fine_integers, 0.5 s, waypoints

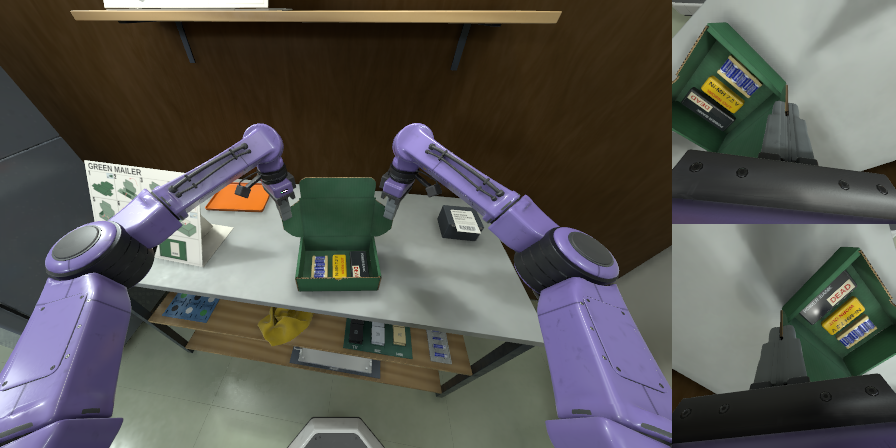R 619 -155 196, 1 7 -100, -82 58 3, 2. L 616 146 196, 1 -7 -100, 81 59 -3, 2. Base. Head 0 44. Camera 132 0 622, 72 0 -69, 0 -100 0
61903,-15498,19556,-14230,27530,882,225,61578,14583,19568,13967,27647,-921,225,0,0,0,15,7667

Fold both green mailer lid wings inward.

59941,-14117,19419,-8468,29295,384,0,59595,13074,19432,8211,29341,-331,29,1,0,9,186,7668
